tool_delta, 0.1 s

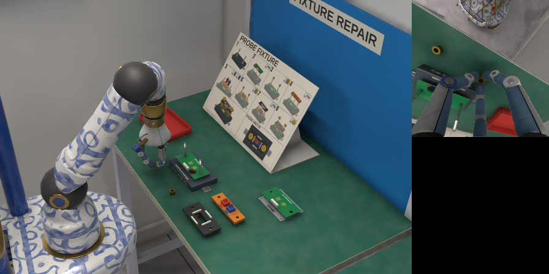R -147 1084 1332, -1 100 0, -50 0 87, 10, tips 0 -12 146, 11 6 146, -12 7 146. Base. Camera 1131, 0 60 80, 100 0 0

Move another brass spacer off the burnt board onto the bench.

R500499524500500500490t500508496i490494494m510494495 B500500500
